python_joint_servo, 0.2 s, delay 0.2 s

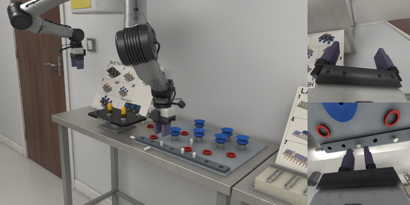R joints -33 45 -31 114 16 -62 27, 117 -304 69, 0 0 -100, 30 -95 0, 28. L joints -66 18 39 130 44 -76 -16, 24 475 231, 0 0 -100, 0 100 0, 94. Torso joints 674. Base. Camera -477 -1253 489, 49 83 -26, 86 -50 1
right.servo_j([-0.569, 0.788, -0.538, 1.981, 0.273, -1.082, 0.464])
right.gripper.move(0.028)
left.servo_j([-1.151, 0.318, 0.683, 2.265, 0.768, -1.334, -0.271])
left.gripper.move(0.094)
torso.move(0.674)
base.move(0.000, 0.000, 0.000)

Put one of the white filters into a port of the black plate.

right.servo_j([-0.540, 0.751, -0.558, 1.891, 0.265, -1.033, 0.440])
